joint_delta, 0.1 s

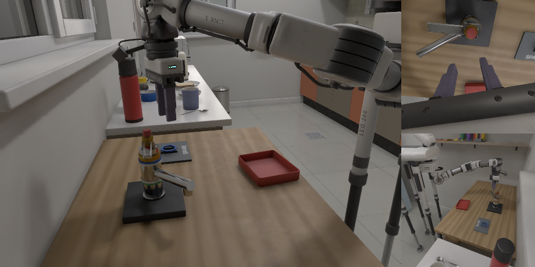R joints -22 107 79 73 76 105 126, 800 -163 224, 0 0 -100, 0 -100 0, 40. Torso joints 614. Base. Camera 1010 450 413, -40 -85 -35, -89 44 -5

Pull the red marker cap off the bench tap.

R566496528384524504558500 B500500500
